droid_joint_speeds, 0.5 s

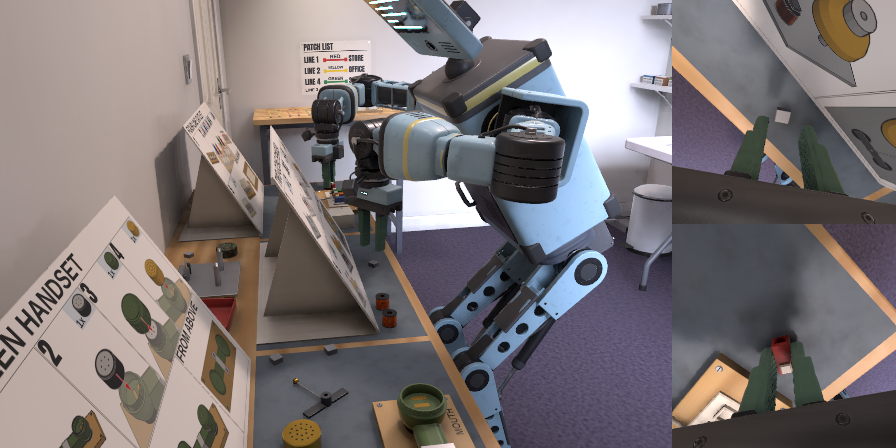R joints 127 59 -98 124 -89 85 -80, 426 -256 21, 0 1 -100, -58 -82 0, 15. L joints 130 70 -96 130 94 -90 97, 399 304 53, 1 0 -100, 60 -80 0, 30. Torso joints 355. Base. Camera 578 1295 460, -10 -93 -34, -99 12 -3

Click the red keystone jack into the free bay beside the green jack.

[0.15, -0.02, 0.09, -0.01, 0.19, 0.15, 0.67, 1.00, -0.02, 0.00, -0.02, 0.00, -0.02, 0.02, 0.00, 0.73, 0.008, 0.000, 0.000, 0.000]
